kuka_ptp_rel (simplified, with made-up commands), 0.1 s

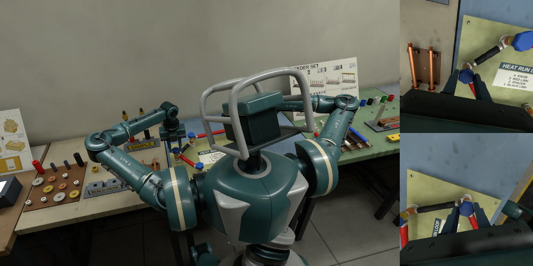R joints 107 53 -99 121 -79 89 126, 381 -200 91, 0 0 -100, -86 -51 0, 34. L joints 106 45 -100 107 102 -88 -123, 439 179 92, -1 -1 -100, -7 -100 1, 34. Torso joints 270. Base. Camera -394 220 822, 77 -15 -62, -23 -97 -6

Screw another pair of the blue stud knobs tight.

R: PTP_REL {A1 0.00, A2 0.03, A3 0.00, A4 0.01, A5 -0.02, A6 0.00, A7 -0.07}
R: GRIP(45.3)
L: PTP_REL {A1 0.03, A2 -0.05, A3 -0.04, A4 -0.03, A5 0.02, A6 0.02, A7 -0.01}
L: GRIP(45.2)
